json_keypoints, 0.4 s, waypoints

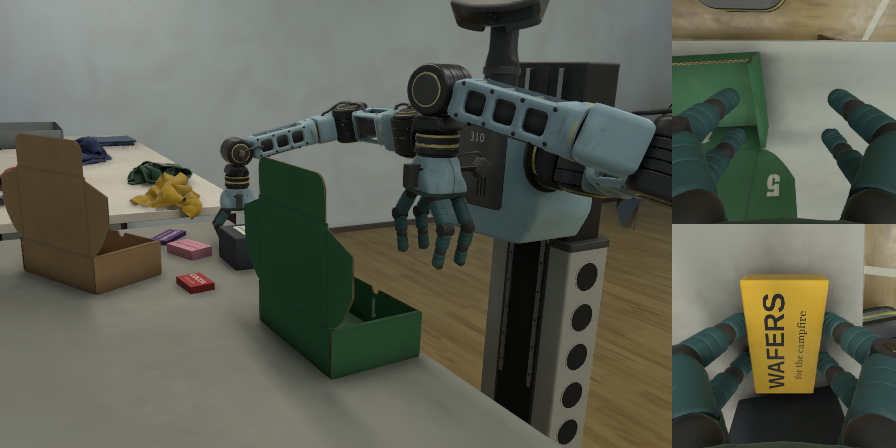R 370 -550 797, 0 0 -100, -98 21 0, 50, tips 19 -33 131, 19 33 131, -19 33 131, -19 -33 131. L 336 199 970, 0 0 -100, 0 100 0, 67, tips 19 41 131, 19 -42 131, -19 -41 131, -19 41 131. Base. Camera 843 875 1210, -45 -86 -24, -89 46 2
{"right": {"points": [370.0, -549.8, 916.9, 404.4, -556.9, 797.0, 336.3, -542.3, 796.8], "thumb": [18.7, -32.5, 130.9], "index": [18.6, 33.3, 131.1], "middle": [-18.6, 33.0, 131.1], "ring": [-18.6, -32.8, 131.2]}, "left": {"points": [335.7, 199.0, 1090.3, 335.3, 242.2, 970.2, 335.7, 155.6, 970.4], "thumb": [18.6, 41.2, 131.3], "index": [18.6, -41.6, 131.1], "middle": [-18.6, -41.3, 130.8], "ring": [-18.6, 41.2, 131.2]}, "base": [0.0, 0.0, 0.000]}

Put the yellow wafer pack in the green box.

{"right": {"points": [370.0, -549.4, 963.8, 397.0, -554.9, 843.9, 343.7, -543.5, 843.7], "thumb": [18.7, -28.7, 130.3], "index": [18.6, 25.1, 130.0], "middle": [-18.6, 25.4, 130.3], "ring": [-18.6, -25.1, 130.1]}, "left": {"points": [336.2, 198.9, 1090.1, 335.9, 241.8, 970.0, 336.3, 155.5, 970.2], "thumb": [18.6, 41.3, 131.3], "index": [18.6, -41.3, 131.1], "middle": [-18.6, -40.9, 130.8], "ring": [-18.6, 41.0, 131.2]}, "base": [0.5, -0.2, 0.000]}
